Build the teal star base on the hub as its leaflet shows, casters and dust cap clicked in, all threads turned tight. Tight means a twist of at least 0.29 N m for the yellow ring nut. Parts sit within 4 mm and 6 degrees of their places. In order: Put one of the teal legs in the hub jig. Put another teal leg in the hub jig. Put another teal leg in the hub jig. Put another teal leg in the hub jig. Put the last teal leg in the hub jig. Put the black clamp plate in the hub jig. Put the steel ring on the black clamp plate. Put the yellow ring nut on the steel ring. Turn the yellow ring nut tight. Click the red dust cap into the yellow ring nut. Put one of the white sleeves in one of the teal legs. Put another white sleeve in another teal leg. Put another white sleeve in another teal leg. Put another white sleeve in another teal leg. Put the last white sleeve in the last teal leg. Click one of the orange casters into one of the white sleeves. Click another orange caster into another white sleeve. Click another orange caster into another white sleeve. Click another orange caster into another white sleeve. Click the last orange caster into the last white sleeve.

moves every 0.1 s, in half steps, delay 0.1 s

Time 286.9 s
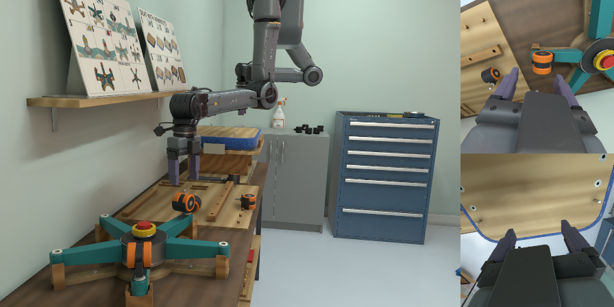C511 R517542734500600500514500599094e599491725 L469572520501600498436499423074e528512584

L503492590497584497500
L505498588496586498500
L505502588496588498500
L506506587497588500500
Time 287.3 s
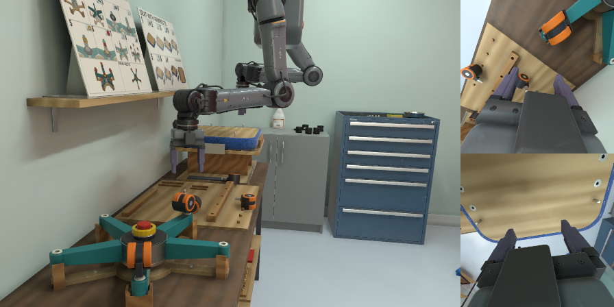C511 R517542735500600500514500599094e599491725 L469571540501600495403500478074e542510590

L506506587497586500500
L509508590496586501500
L510510586497586503500
L512512587497586503500
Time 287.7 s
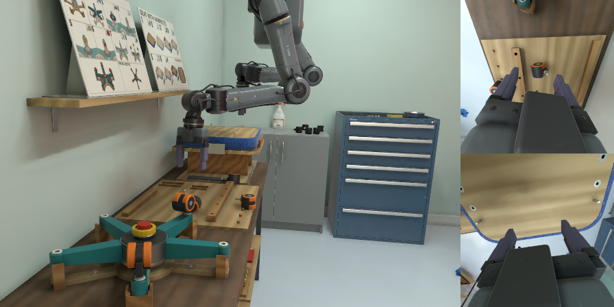C511 R517542735500600500514500599094e599491725 L471572560496600492410500544074e556507591

L513512589497586503500
L514512588498586504500
L516514589500586503500e527484448
L517514591500586503500
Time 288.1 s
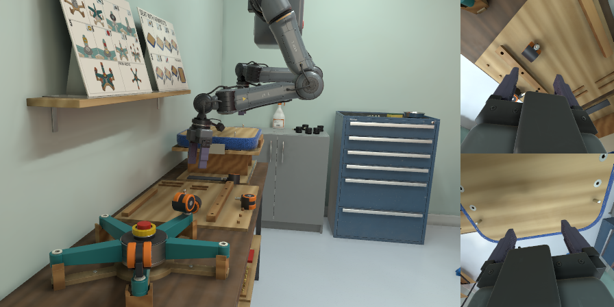C511 R517542735500600500514500599094e599491725 L473575579489599495456500590074e567502584

L519514587501586504500
L520516588502586506500
L523518591502586506500
L524518590501586504500
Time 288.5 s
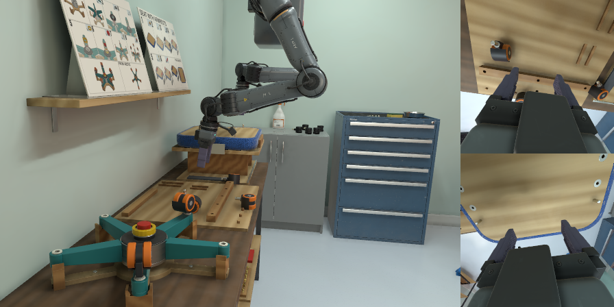C511 R517542735500600500514500599094e599491725 L478578600485599503522500598074e568500569

L526518586503586503500
L527518587504586502500
L531520589504586502500
L531520589505586503500
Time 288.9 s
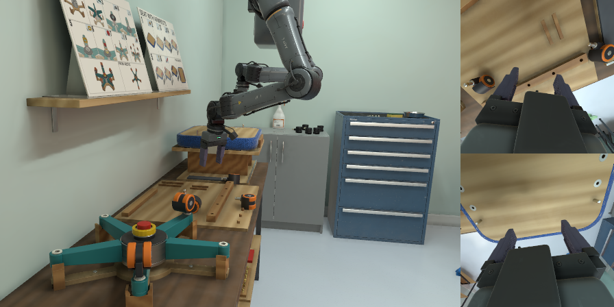C511 R517542735500600500514500599094e599491725 L484582620489598514578500563074e559501559

L534522586504586502500
L539524585506586500500
L540524587506586500500
L544526586504584499500
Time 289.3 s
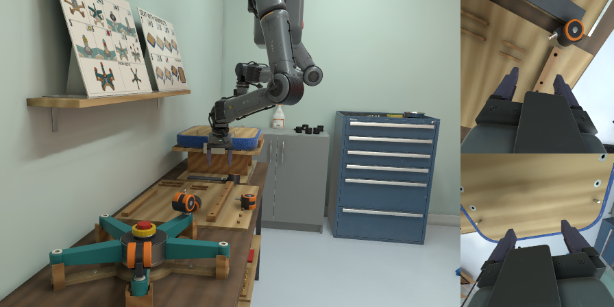C511 R517542735500600500514500599094e599491725 L492587639500598522600500501074e545505560

L546528584504584499500
L545532577505578496500
L540532566503568497500
L529528546503546497500
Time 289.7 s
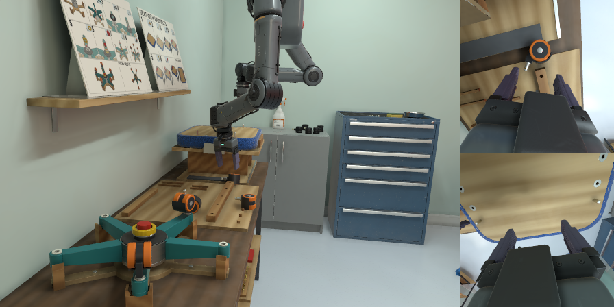C511 R517542735500600500514500599094e599491725 L502594657515597520582500442074e530510572

L519524526502526499500
L511514509
L503504503500502500500
hold
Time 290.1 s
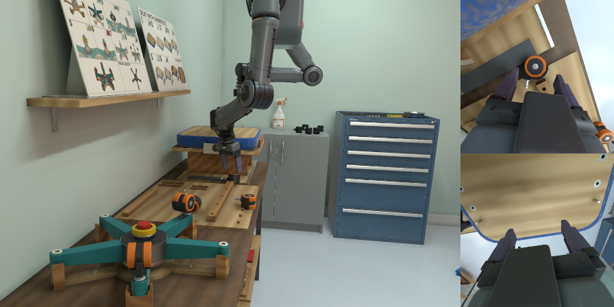C511 R517542735500600500514500599094e599491725 L506598663518597518570500428074e524511579

hold
L501510502500496500500
L504522505500494500500
L507534508500494500500
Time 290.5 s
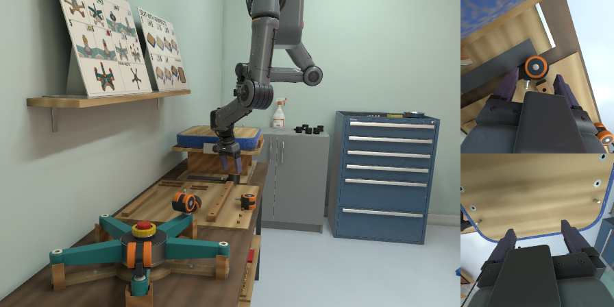C511 R517542735500600500514500599094e599491725 L506600663518597518571500430074e523511579

L508540509
L507536508
L504528505
L501514502
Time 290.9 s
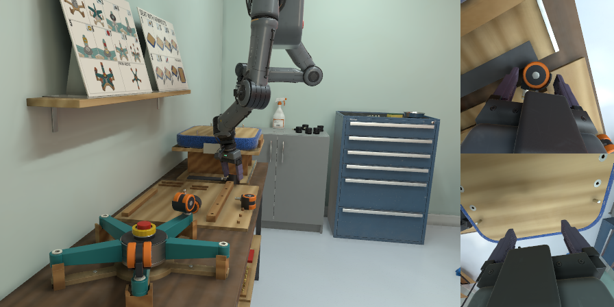C511 R517542735500600500514500599094e599491725 L507608665518597518572500431074e521511582

L500504500
hold
L502500499500500500460
L502500499500500500460
L500500500500500500460
hold
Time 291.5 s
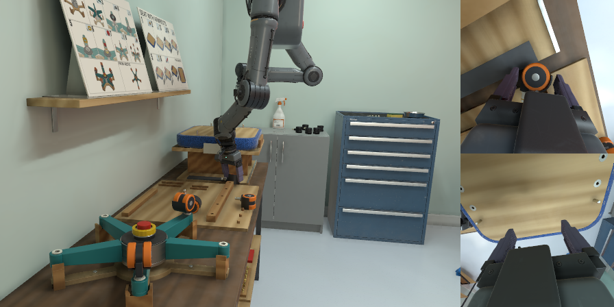C511 R517542735500600500514500599094e599491725 L507609665518597519572500431074e521511583

hold
L500500500500500500460
L500500500500500500490
L500500500500500500490
L500500500500500500490
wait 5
L500486500
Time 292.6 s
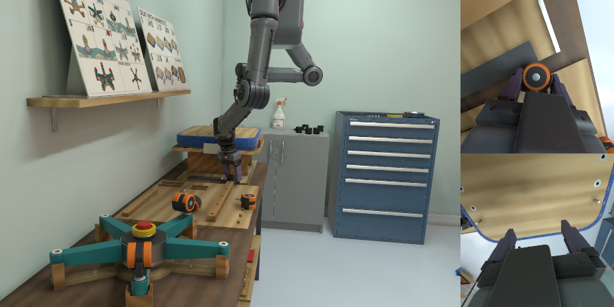C511 R517542735500600500514500599094e599491725 L507609665518597519572500431057e521511583

L500468500
L495458494502500499500
L485452486
L464450465504500499500
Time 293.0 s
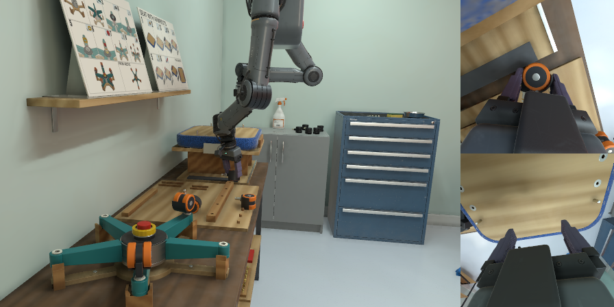C511 R517542735500600500514500599094e599491725 L507603664518596519572500431057e523511580

L445454445509500498500
L426468429513498497500e498494457
L419480424513498497500e486492459
L420496421513500497500e472488461
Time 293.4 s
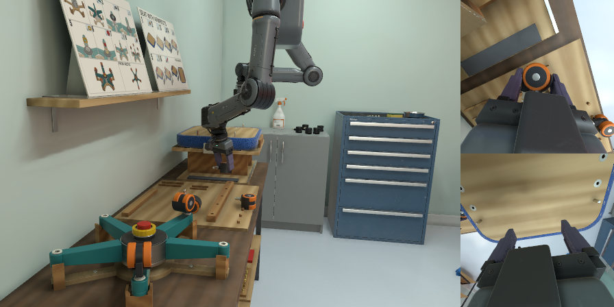C511 R517542735500600500514500599094e599491725 L496593653519595525573504432057e524510571

L418510423513500497500
L421524423513498497500
L426534429513498497500
L442540447509500498500
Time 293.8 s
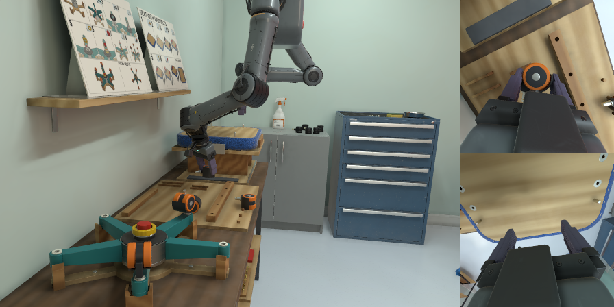C511 R517542735500600500514500599094e599491725 L478595635521591535574509433057e516507563

L459540464506500500500
L481538484
L495536494500500500500
L500528500
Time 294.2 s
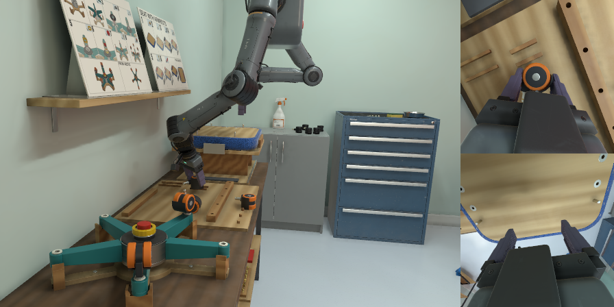C511 R517542735500600500514500599094e599491725 L469604627522589540574512434057e509505564

L498518501500500500517
L500508500
L500502500
hold
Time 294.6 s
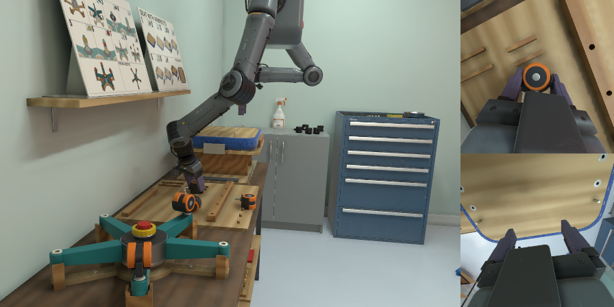C511 R517542735500600500514500599094e599491725 L469608627522589540574512433057e507506566

hold
hold
hold
hold
L498486494
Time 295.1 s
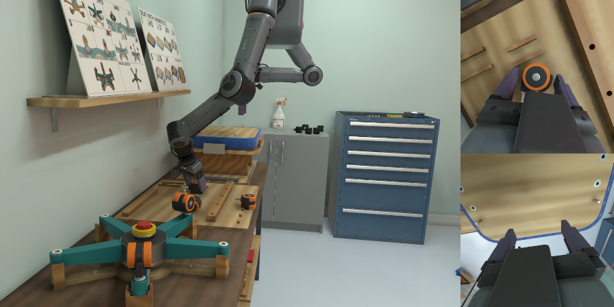C511 R517542735500600500514500599094e599491725 L469609627522589540574512433074e507506566

L492470488
L486454478
L486444475497500503500
L497448481486504512500
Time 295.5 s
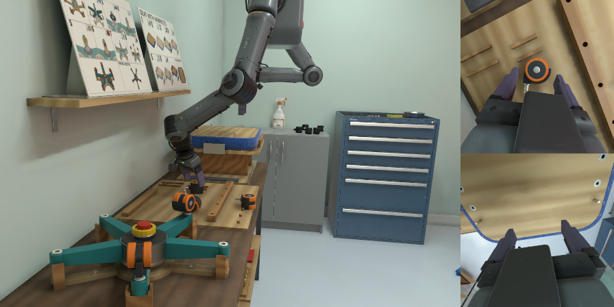C511 R517542735500600500514500599094e599491725 L467601623521589540574512434074e508505562

L510460494473508523500e539500475
L522476507457512539500
L524488516449514549500
L524494516457512542500
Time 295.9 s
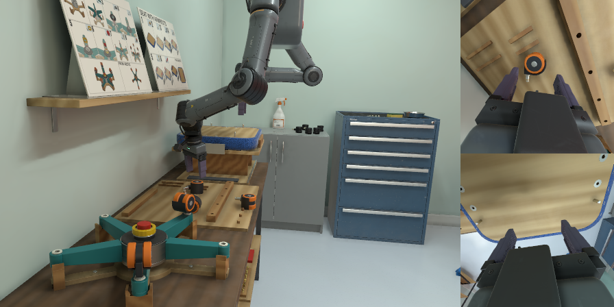C511 R517542735500600500514500599094e599491725 L469593623502599515566510426074e515504555

L519500513469510534500
L515504508472510532500
L516506510474508531500
L516508513475508529500
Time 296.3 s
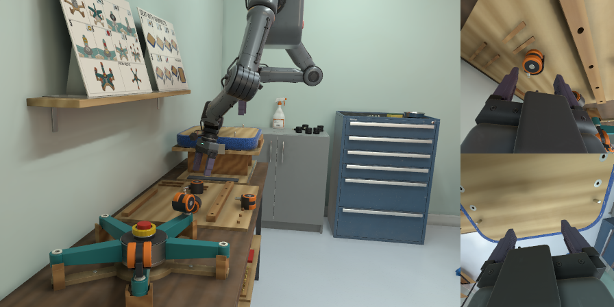C511 R517542734500600500514500599094e599491725 L474593625476597490558506419074e510501552

L515510508478508529500
L515512508478508529500
L515512508476508531500
L520520514473510539500
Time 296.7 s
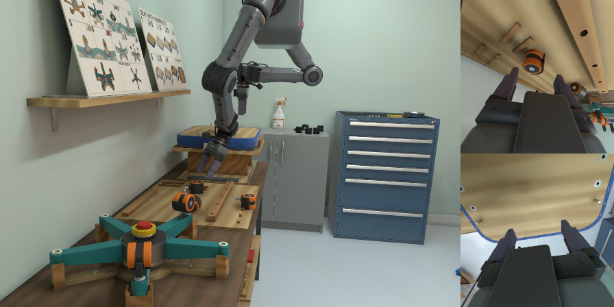C511 R517542734500600500514500599094e599491725 L476595628454585475552503415074e492499563

L519528516466514550500
L509526516473512542500
L501520510485506526500
L496512498492502512500
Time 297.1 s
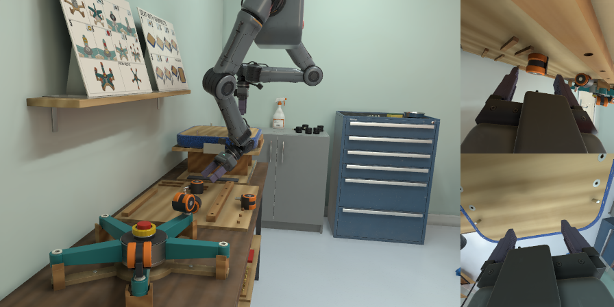C511 R517542735500600500514500599094e599491725 L479600631429560465545500411074e491502590

L500506497
hold
hold
L500500500
hold
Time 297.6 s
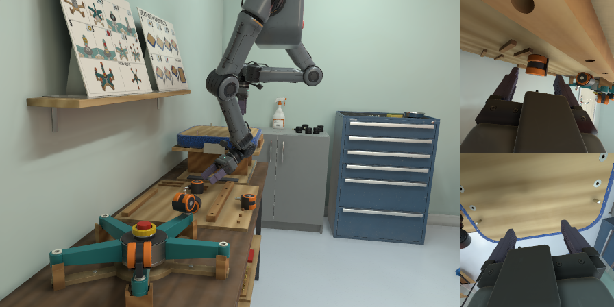C511 R517542735500600500514500599094e599491725 L478601631427557464544500410074e494504594

L496502498
L488510495
L478518490
L469526485
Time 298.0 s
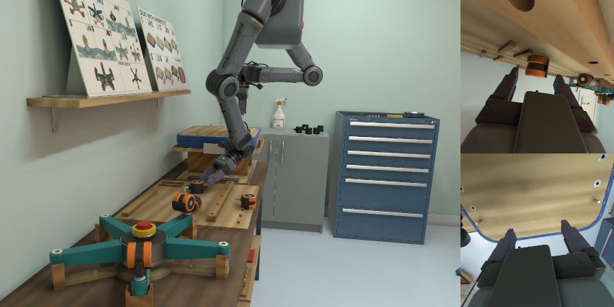C511 R517542735500600500514500599094e599491725 L476603630427557464544500410074e494504594

L466528485
L471522485
L481516490
hold
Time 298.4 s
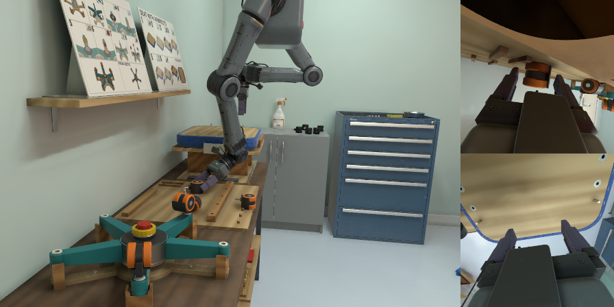C511 R517542735500600500514500599094e599491725 L470608627427557463544500410074e495504595

hold
L501500502500500500460
L500500500500500500460
L500500500500500500460
hold
